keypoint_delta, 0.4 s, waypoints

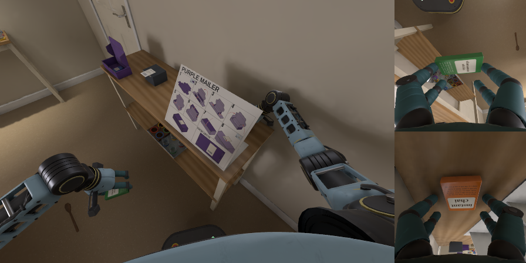R 244 602 517, -35 91 23, -55 0 -83, 78, tips 18 -48 131, 19 47 131, -19 47 131, -19 -47 131. L -285 530 169, 1 98 20, -98 5 -21, 74, tips 19 44 131, 19 -46 131, -19 -35 131, -19 35 131. Base. Head -12 53. Camera 1424, 0 80 60, 100 0 0

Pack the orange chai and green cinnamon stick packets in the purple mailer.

R500502500489500484510500517t500512500i500488500m500488500r500512500 L500500501515500502486501496t500497500i500506500m500497500r500503500 B500500500
